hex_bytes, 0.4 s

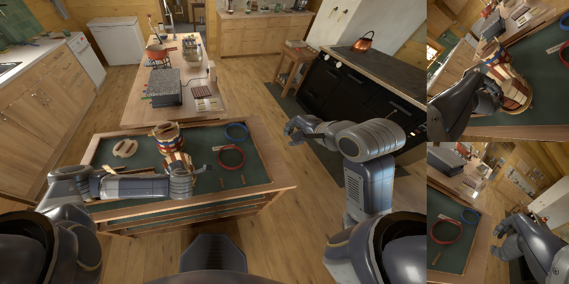R 270 383 322, 0 98 21, 1 -21 98, 23, tips 15 28 124, 24 66 125, 7 66 125, -10 40 66, -22 39 59. L -142 602 283, -4 100 7, 47 8 -88, 5, tips 15 -37 124, 23 -57 125, 6 -57 125, -10 -42 56, -22 -41 51. Base. Head 0 52. Camera 771, 0 78 62, 100 0 0

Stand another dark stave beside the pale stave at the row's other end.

800800800800800800C3880080080080080080080080080080080080080080080080581984D8267F87F4FFF800800800800800800800800800800800800800800800800800800800800
